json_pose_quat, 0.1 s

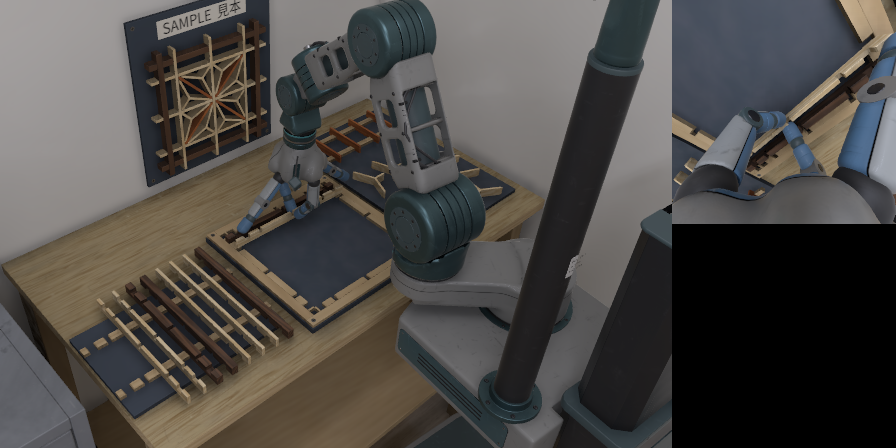R 521 127 845, 3 2 -100, 99 11 3, 1, tips 0 -9 158, 129 0 133, 0 11 158, -129 0 133. Base. Camera -408 785 1759, 59 -49 -64, -60 -80 5
{"arm": {"position": [0.521, 0.127, 0.845], "rotation": [0.006, 0.668, 0.744, 0.016], "gripper": 0.001, "thumb": [0.000, -0.009, 0.158], "index": [0.129, 0.000, 0.133], "middle": [0.000, 0.011, 0.158], "ring": [-0.129, 0.000, 0.133]}, "base": [0.000, 0.000, 0.000]}

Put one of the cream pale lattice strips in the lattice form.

{"arm": {"position": [0.519, 0.127, 0.843], "gripper": 0.000, "thumb": [0.000, -0.003, 0.154], "index": [0.128, 0.000, 0.133], "middle": [0.000, 0.001, 0.153], "ring": [-0.128, 0.000, 0.133]}}
